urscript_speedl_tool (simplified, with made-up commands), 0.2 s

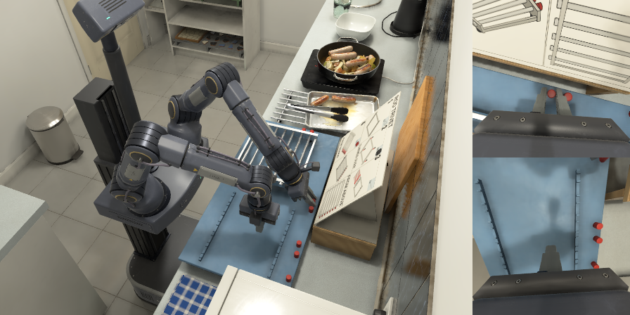R 26 1026 668, 0 100 0, 93 0 -38, 0. L 214 1086 811, 53 84 -11, -22 0 -98, 17. Base. Camera 1164, -3 73 69, 100 5 0

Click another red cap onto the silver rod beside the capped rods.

right: speedl(in_tool([0.000, 0.000, 0.000, 0.00, 0.00, 0.00]), a=5)
right: rq_move(255)
left: speedl(in_tool([0.000, 0.000, 0.000, 0.00, 0.00, 0.00]), a=5)
left: rq_move(255)
set_base([0.000, 0.000, 0.00])
